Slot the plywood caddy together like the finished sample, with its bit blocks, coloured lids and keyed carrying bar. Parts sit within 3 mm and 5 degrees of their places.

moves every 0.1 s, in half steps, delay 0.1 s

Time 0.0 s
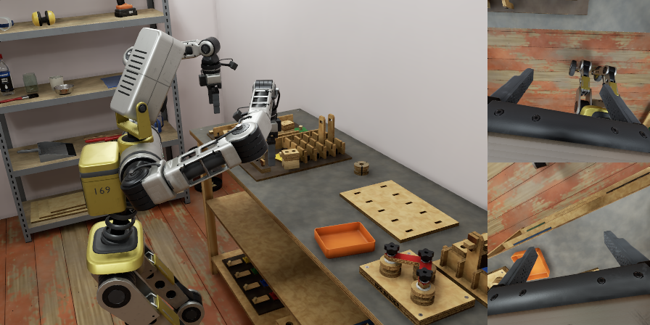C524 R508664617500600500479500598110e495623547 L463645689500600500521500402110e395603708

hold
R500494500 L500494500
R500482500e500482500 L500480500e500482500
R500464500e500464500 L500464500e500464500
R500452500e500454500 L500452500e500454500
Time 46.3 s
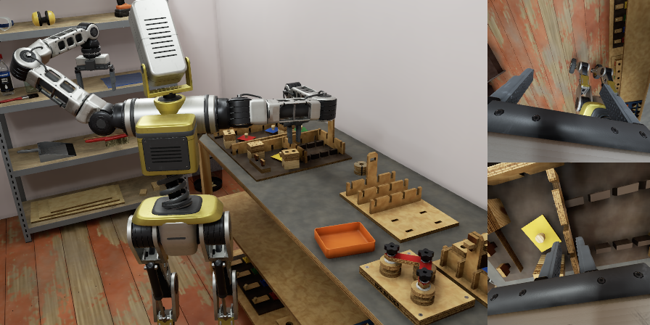C524 R537702737500600500591500541025e558642668 L353630712500600500600500500110e319588649

R500524500
R500514500
R500508502500500500475
hold
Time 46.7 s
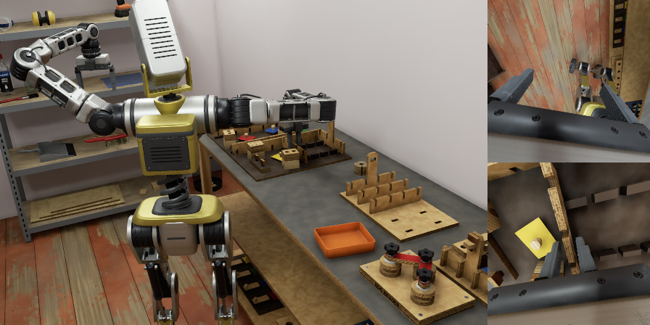C524 R537708737500600500591500541025e558644668 L353630712500600500600500500110e319588649

hold
hold
hold
hold
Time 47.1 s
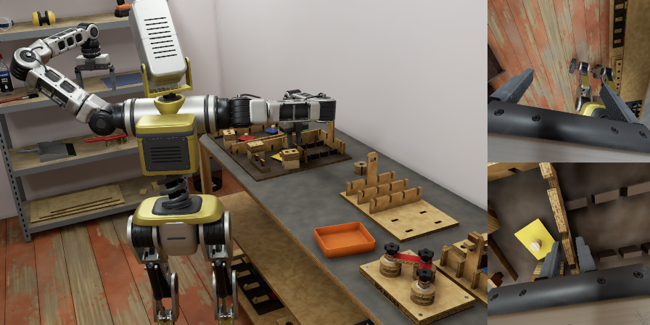C524 R537708737500600500591501541023e558644668 L353630712500600500600500500110e319588649

hold
hold
R500496500
R500480500
R500458500
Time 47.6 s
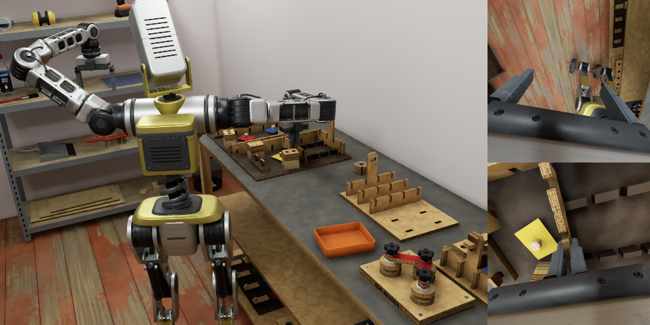C524 R537708737500600500591501541008e558644668 L353630712500600500600500500110e319588649

R500428498
R502404494
R511394483500506500500
R522398465500512500500
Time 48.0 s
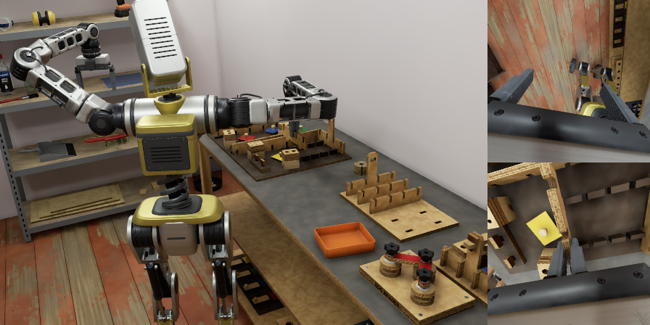C524 R538691736500600500591500541008e558641667 L353630712500600500600500500110e319588649

R537418440500522500500
R551444419500528500500
R559468407500532500500
R561482401498534500500
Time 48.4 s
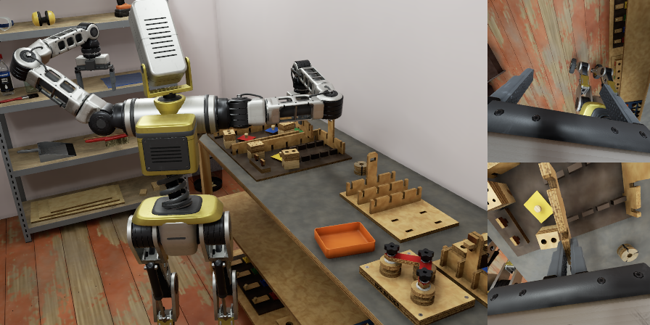C524 R547676722500600501597500524008e561636655 L353630712500600500600500500110e319588649

R561488401498536500500
R561488401500536500500e490488395
R561488401500536500500e481490401
R561488401500534500500e475490406
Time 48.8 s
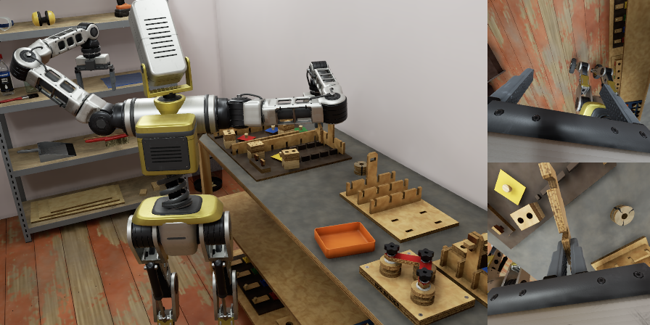C524 R560673701500600501600500498008e561631632 L353630712500600500600500500110e319588649

R564488399498534500500
R562486399498534500500
R561488401498534500500e462478426
R561488401500534500500e461472438
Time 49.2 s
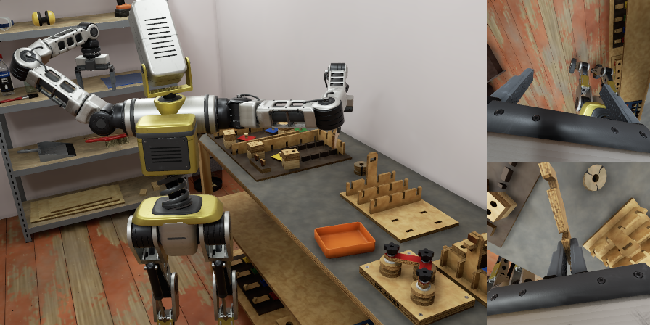C524 R573670679500600500596500473008e555629613 L353630712500600500600500500110e319588649

R563486401500536500500e463478446
R563486401500536500500e466490454
R563488401498534500500e472494464
R562488399498534500500e476496471
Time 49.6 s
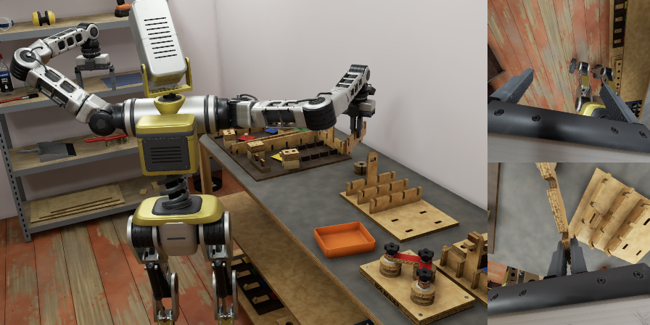C524 R587667658499600501586501448008e547625600 L353630712500600500600500500110e319588649

R562488399498536498500e479492477
R561488401500536498500e487494485
R563488401500534500500e492496494
R563488401500534500500
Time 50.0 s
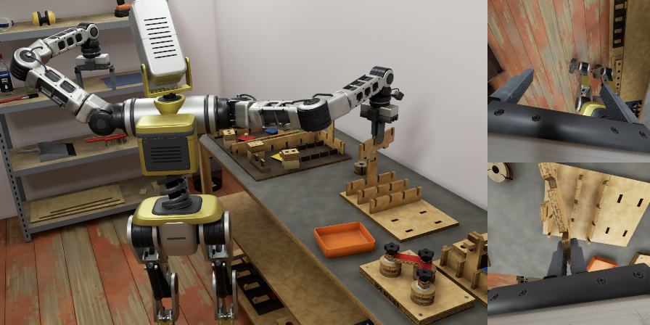C524 R600665637500600501569501428008e543624596 L353630712500600500600500500110e319588649

R561492401498534498500
R559502405498534498500
R553530419498530500500
R544558434498524500500
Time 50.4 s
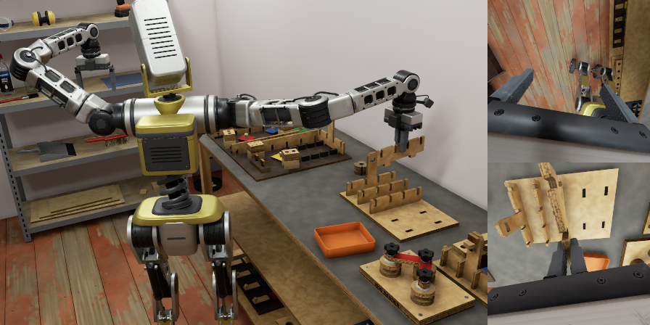C524 R613664616500600501549501413008e544622597 L353630712500600500600500500110e319588649

R530580456498516498500
R519590475500508498500
R509592490500504500500e506552500
R504592498
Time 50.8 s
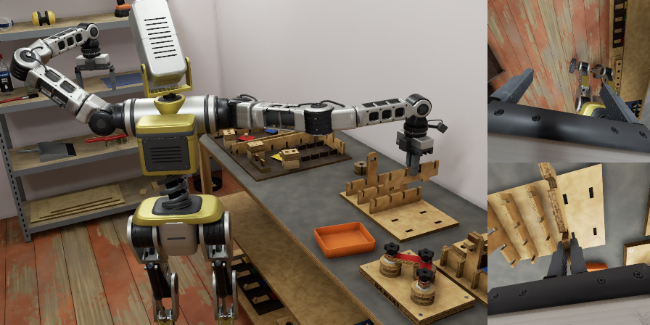C524 R619682607500600501539501408008e547629600 L353630712500600500600500500110e319588649

R502590502
R500584500
R500566500
R500546500
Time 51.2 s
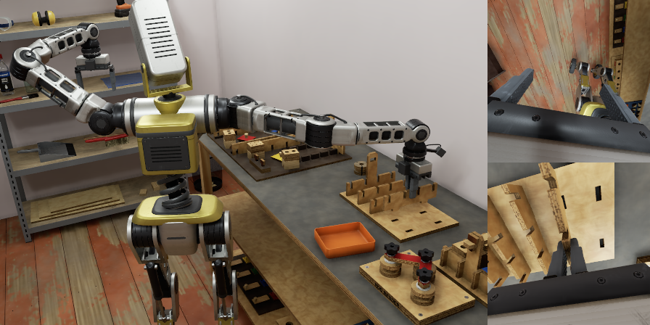C524 R619701607500600500539500408008e548639600 L353630712500600500600500500110e319588649

R500522500
R500506500
hold
hold
R502506500
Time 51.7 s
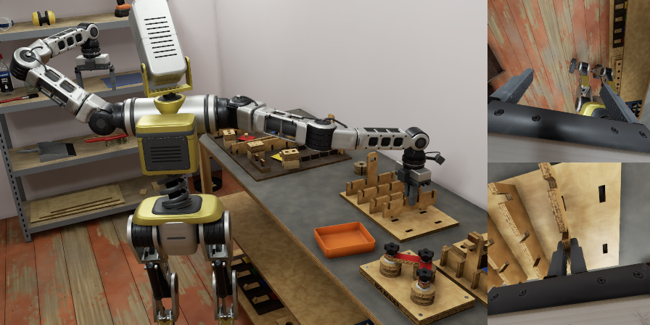C524 R619705607500600500539500408008e548641601 L353630712500600500600500500110e319588649

R504514500
R502520500
R500522502
R500522500
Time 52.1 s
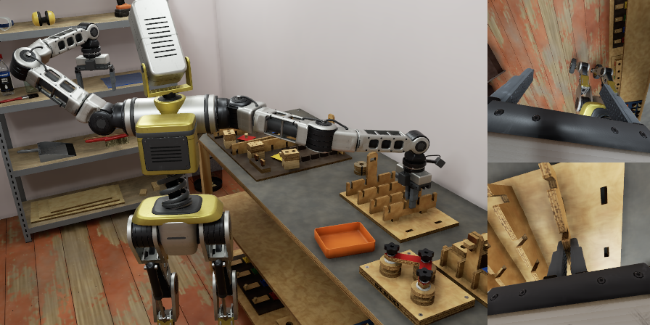C524 R620708607500600500539500408008e548643602 L353630712500600500600500500110e319588649

R500522500
R500516500
hold
R500512500500500500500
hold
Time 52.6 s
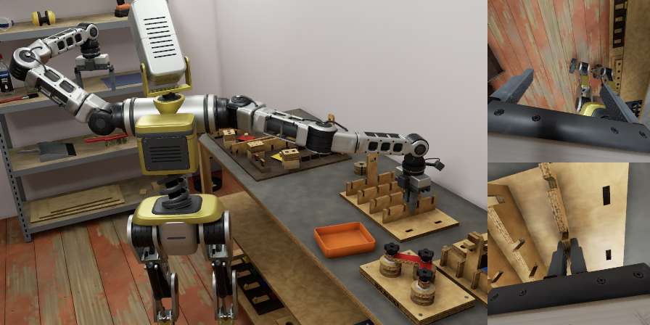C524 R620710607500600500539500408008e549644603 L353630712500600500600500500110e319588649

R500510500
R500506500
R500502500500500500513
R500500500
hold
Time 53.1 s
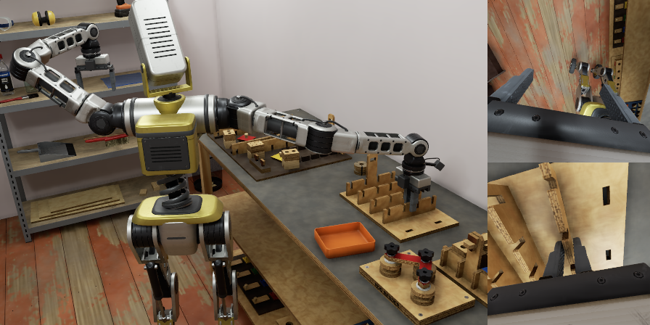C524 R620710607500600500539500408021e548644602 L353630712500600500600500500110e319588649

hold
R498496500
R500480500
R500460502
R500430504500498500500e493472490
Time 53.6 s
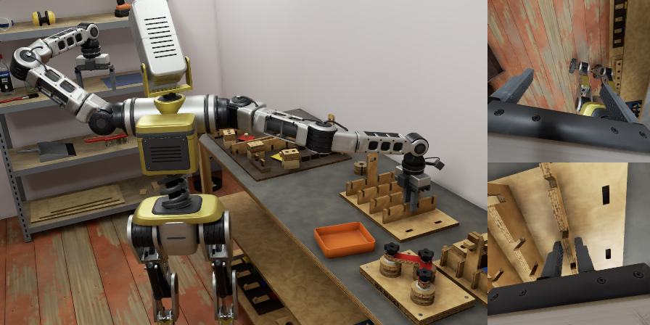C524 R619709607500600500539500408021e548643602 L353630712500600500600500500110e319588649

R498408508500496500504
R493396522500492500500
R488394537500488498500
R485404559502482496500
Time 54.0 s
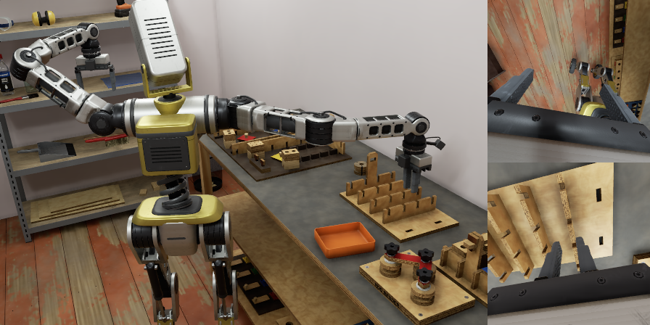C524 R619691609500600500542500409025e547635599 L353630712500600500600500500110e319588649

R480422579502476496500e496472498
R475446595504472496500
R472468607504468496500
R470486613504466496500
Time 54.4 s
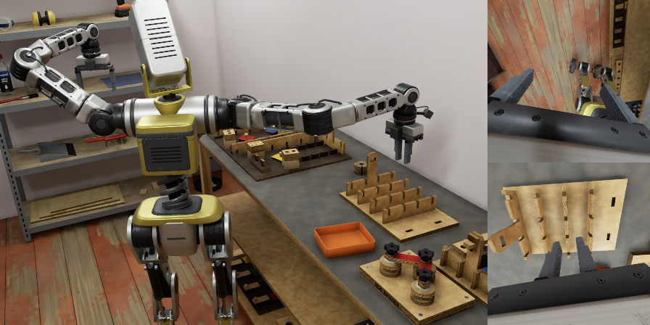C524 R615674625504600502556499417025e546628598 L353630712500600500600500500110e319588649

R470494615504464496500e515506519
R470496615506464496500e521510525
R470498615506466496500e520506529
R470498615506466496500e524504537
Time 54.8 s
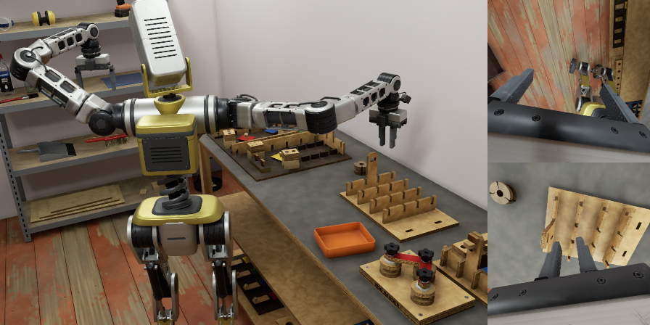C524 R608671649506600506576500435025e549628602 L353630712500600500600500500110e319588649

R470496615506464496500e528510544
R470496615506464496500
R468498614506466498500
R468498614508466498500
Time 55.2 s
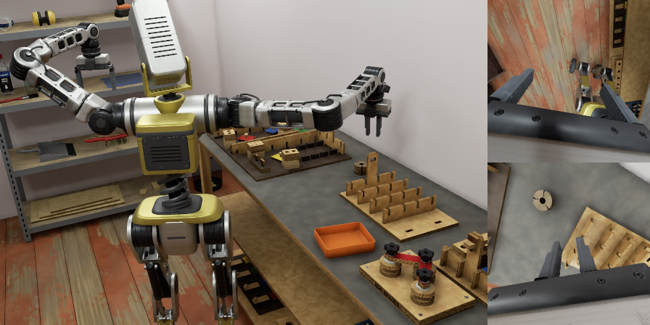C524 R601671674506599512590499456025e554629611 L353630712500600500600500500110e319588649

R468496614508464498500e524512565
R468496614506464498500e524516575
R468496614506466498500
R468494614508466498500
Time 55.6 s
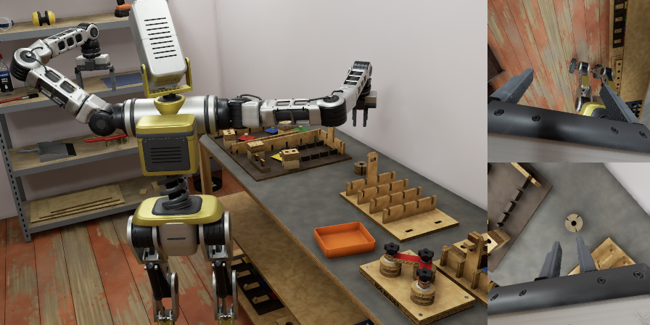C524 R594670698503598518598500481025e560631626 L353630712500600500600500500110e319589649

R468496612508466500500
R468496614508466500500
R468498614508464500500
R468500612506466500500
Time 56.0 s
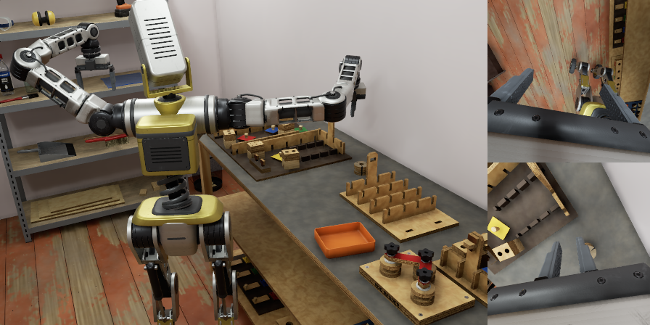C524 R587669723498597523600500507025e562634645 L353630712500600500600500500110e319588649

R468500608506468500500
R468508600506468500500e477502593
R473516589506472500500e473498583
R483522561506482500500
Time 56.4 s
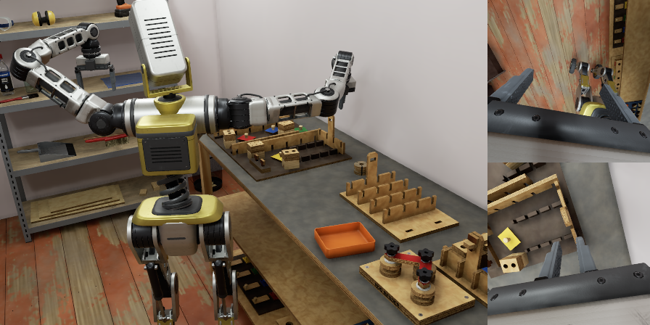C524 R580670746491596526595500532025e559636668 L353630712500600500600500500110e319588649

R490526534504490500500
R497518512
hold
hold
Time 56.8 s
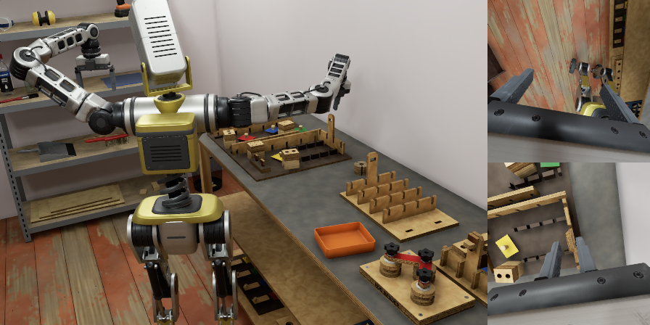C524 R577674755488596527591500541025e555637676 L353630712500600500600500500110e319588649

hold
R502510498
R502524496
R502550496
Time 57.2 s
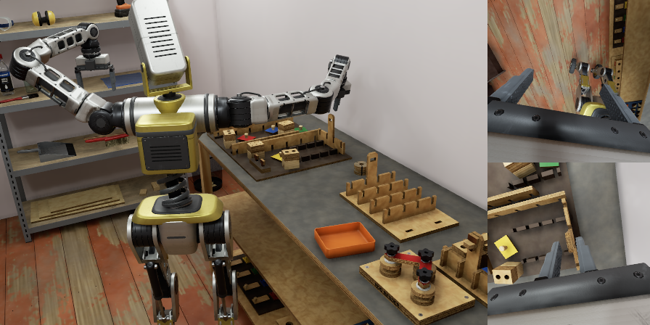C524 R578676755488595527591500540025e556637675 L353630712500600500600500500110e319588649

R502568500
R500568500
R500552500
R500528500
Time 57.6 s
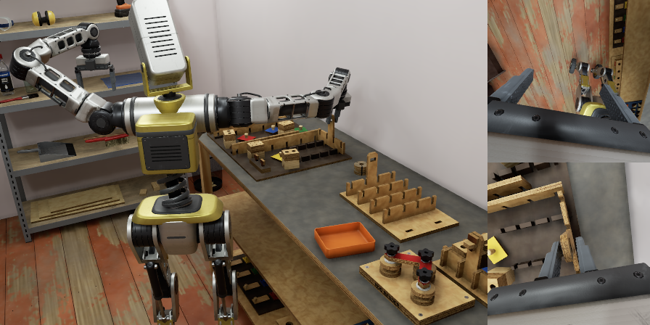C524 R578689755488596527592500540025e556641673 L353630712500600500600500500110e319588649

R500512500500500500475
hold
hold
hold
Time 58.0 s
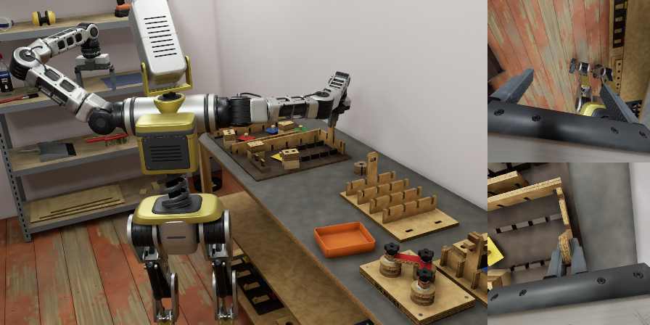C524 R578691755488596527591500540009e556642673 L353630712500600500600500500110e319588649

R500496502
R500478502
R500454500
R500422496
R503396490500502500500
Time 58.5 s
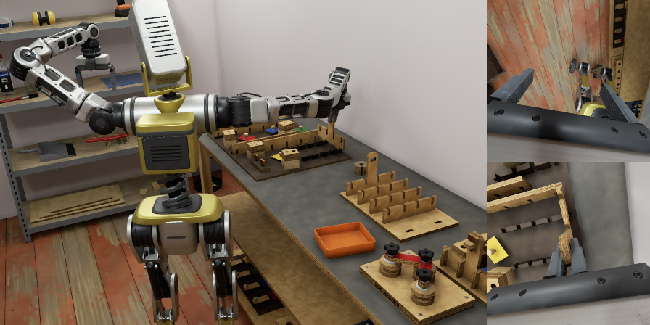C524 R578685755488596527592500540009e556641674 L353630712500600500600500500110e319588649

R507384482500506500500
R514384471500510502500
R523394451500514500500
R530408432500520500500
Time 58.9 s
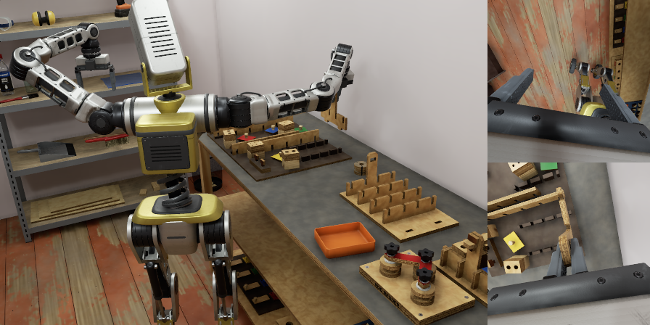C524 R580660750489595528594500535009e556634674 L353630712500600500600500500110e319588649

R539434410500526500500
R544460396500530500500
R548484390500530500500
R548498386500532502500
